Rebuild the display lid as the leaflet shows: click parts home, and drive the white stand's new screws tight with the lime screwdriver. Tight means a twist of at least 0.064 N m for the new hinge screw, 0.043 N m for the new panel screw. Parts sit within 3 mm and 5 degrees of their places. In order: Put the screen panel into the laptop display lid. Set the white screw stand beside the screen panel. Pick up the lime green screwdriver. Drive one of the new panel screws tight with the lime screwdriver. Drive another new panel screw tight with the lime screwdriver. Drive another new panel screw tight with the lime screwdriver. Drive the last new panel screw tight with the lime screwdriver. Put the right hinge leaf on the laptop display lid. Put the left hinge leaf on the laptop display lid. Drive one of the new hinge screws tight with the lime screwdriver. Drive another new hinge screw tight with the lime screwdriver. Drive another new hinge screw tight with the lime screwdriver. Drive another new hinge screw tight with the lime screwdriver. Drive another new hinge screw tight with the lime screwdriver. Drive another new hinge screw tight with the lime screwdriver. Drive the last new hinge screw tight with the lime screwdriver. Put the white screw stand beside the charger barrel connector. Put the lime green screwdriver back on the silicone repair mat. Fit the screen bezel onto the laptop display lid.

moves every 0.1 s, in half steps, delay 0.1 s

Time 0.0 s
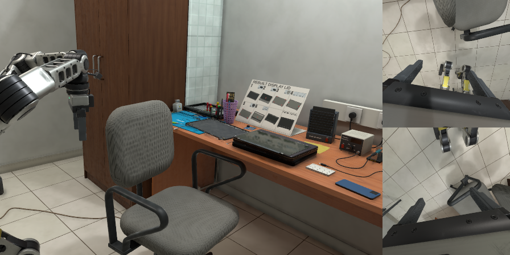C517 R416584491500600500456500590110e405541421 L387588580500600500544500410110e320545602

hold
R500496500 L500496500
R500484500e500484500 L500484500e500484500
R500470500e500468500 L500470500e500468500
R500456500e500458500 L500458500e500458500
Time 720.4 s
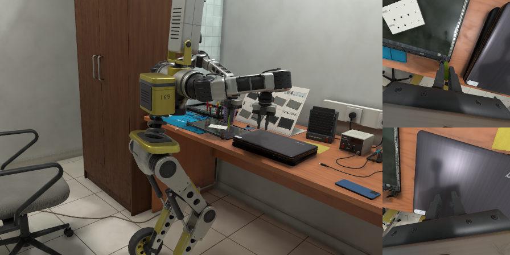C517 R596620647502600505593500464026e591547574 L556619673498600501585503448010e513540724

L498500499503378497500
L498500499503380497500e502482490
L500502500503388499500
L501504498501430498500
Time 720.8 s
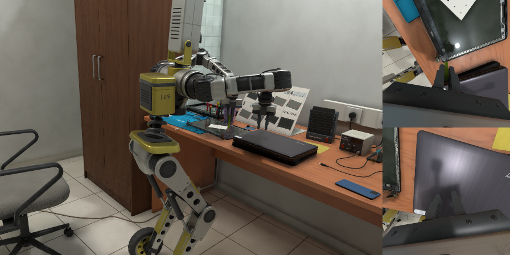C517 R596620647502600505593500464026e591547574 L556619673498600502594501534010e513536722

L500506500500474500500
L500506500500496500500
L500506500500508500500
L500504500500550500500
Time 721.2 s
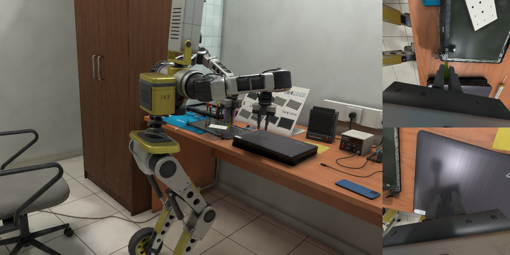C517 R595620647502600505593500464026e591547574 L556619673498600502585501552010e513536722

L499504502497596501500e501512504
L499504502497618503500
L499506502497622503500
L500506500499622502500
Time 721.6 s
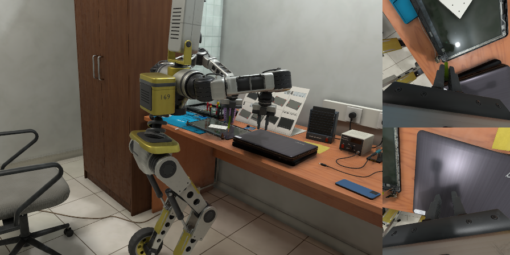C517 R595620647502600505593500464026e591547574 L556619673498600501599502487010e513539723

L500506500499622502500
L500506500497622503500e501514503
L499506502497622503500
L500506500497622503500
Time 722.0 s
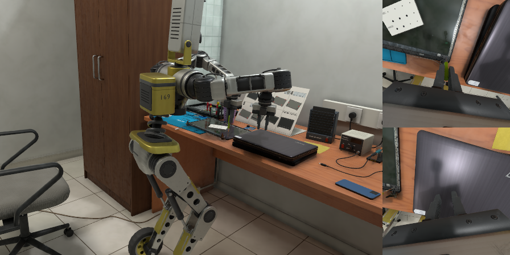C517 R595620647502600505593500464026e591547574 L556619672498600501551502414010e513542724

L500506500499622502500
L500506500499622502500e501510503
L500506500497614503500
L500506500497572501500
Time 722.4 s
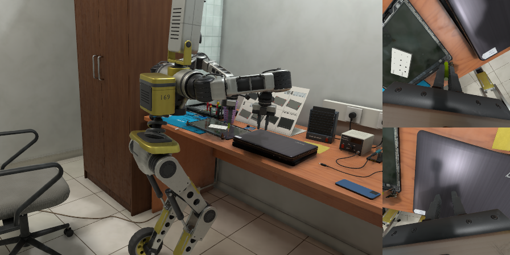C517 R595620647502600506593500464026e591547574 L556619672498600502465501406010e513545725

L499506502500528500500
hold
hold
L502498501500488500500
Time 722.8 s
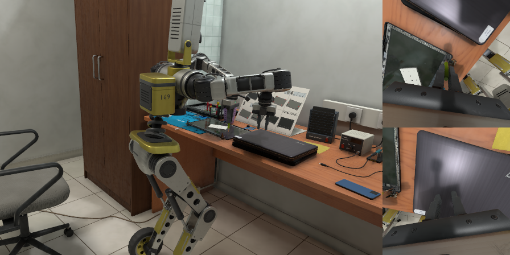C517 R595620647502600505593500464026e591547574 L556619672498600502446500416010e513545725

L502492501500480500500
L500492500500484500500
L500494500
hold
